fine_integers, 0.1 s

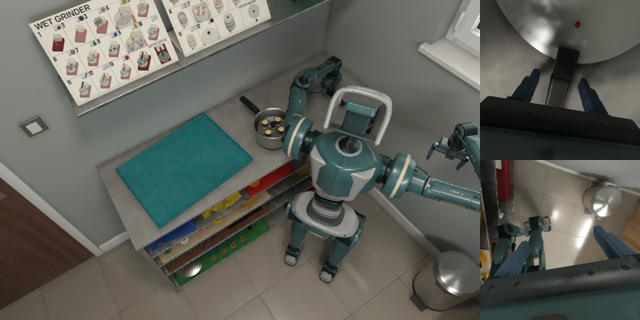R 275 -367 194, 0 0 -100, 0 -100 0, 110. L 629 260 22, 0 0 -100, 88 -47 0, 66. Base. Camera -840 -97 1498, 46 33 -82, 49 -87 -7
27536,-36718,19408,-31415,8,-11,11000,62902,26015,2218,26923,16143,-27,6639,0,0,0

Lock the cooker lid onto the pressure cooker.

27537,-36722,19401,-31414,9,-7,11000,62937,26025,2140,26931,16155,-52,6639,-10,4,1
